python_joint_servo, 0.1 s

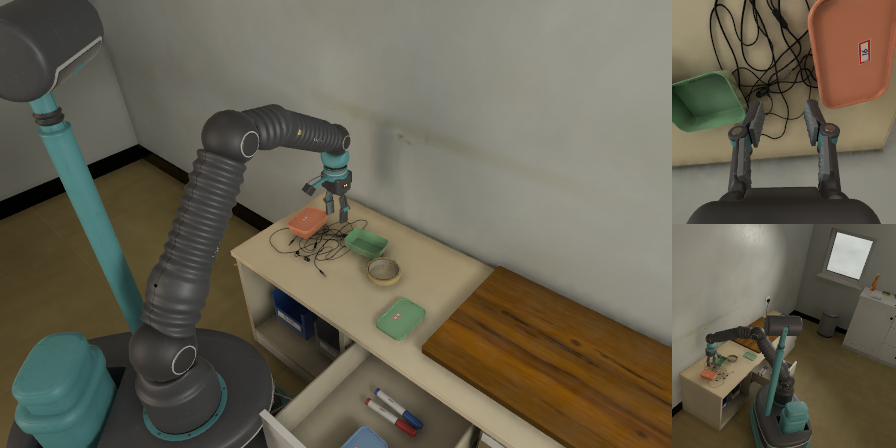R joints -55 35 86 0 60 16, 408 507 470, -2 -2 -100, -64 77 0, 45. Torso joints 89. Camera 399 -596 1282, 0 79 -61, 100 -4 -4
arm.servo_j([-0.967, 0.611, 1.504, 0.006, 1.055, 0.272])
arm.gripper.move(0.045)
torso.move(0.089)

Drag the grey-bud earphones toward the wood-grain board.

arm.servo_j([-0.966, 0.614, 1.497, 0.011, 1.068, 0.268])
